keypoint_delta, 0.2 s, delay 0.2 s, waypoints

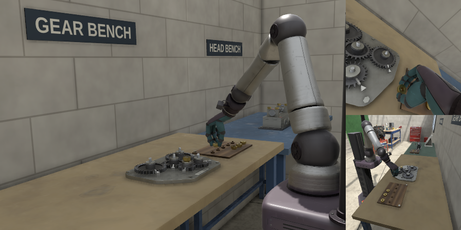R 163 316 1377, 0 100 0, -73 0 69, 20, tips 15 27 124, 21 62 126, 4 63 125, -12 56 122, -28 58 109. Base. Camera 1241, 0 14 99, 100 3 0

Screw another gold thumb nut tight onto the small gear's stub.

R460488442490499510510499488t502518495i499489496m500495498r500500500l501501500 B500499500
